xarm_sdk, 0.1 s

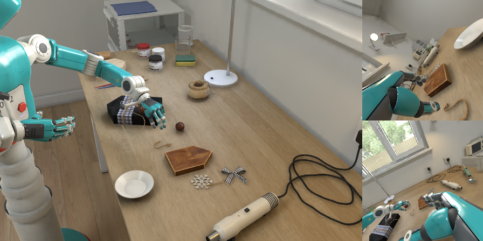R 333 -86 280, -25 93 -26, 96 22 -14, 63, tips 10 -8 81, 14 69 82, 3 70 83, -8 70 80, -19 69 68. L 420 229 76, 41 -18 -89, -81 38 -45, 38, tips 10 -11 84, 15 -58 84, 4 -60 83, -7 -27 43, -14 -26 38. Camera 853 -563 708, -33 76 -56, 92 40 -1
right.set_servo_cartesian([332.8, -85.6, 280.4, -152.1, -72.8, 76.2])
right.set_gripper_position(850)
right.move_thumb(9.8, -7.6, 81.3)
right.move_index(13.9, 69.4, 82.1)
right.move_middle(2.6, 69.8, 82.7)
right.move_ring(-8.3, 70.1, 80.3)
right.move_little(-18.6, 68.6, 67.6)
left.set_servo_cartesian([420.4, 228.8, 76.5, -153.4, 0.5, -114.8])
left.set_gripper_position(511)
left.move_thumb(10.4, -10.6, 83.7)
left.move_index(15.3, -57.6, 83.9)
left.move_middle(3.7, -59.7, 82.8)
left.move_ring(-6.8, -26.6, 42.7)
left.move_little(-14.4, -25.9, 38.5)

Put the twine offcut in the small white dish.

right.set_servo_cartesian([332.7, -85.5, 280.4, -152.2, -72.8, 76.4])
left.set_servo_cartesian([419.8, 228.7, 65.6, -162.3, 0.8, -116.4])
left.set_gripper_position(344)
left.move_thumb(10.3, -12.4, 81.5)
left.move_index(15.3, -57.6, 83.4)
left.move_middle(3.7, -57.5, 82.3)
left.move_little(-14.3, -25.8, 38.3)
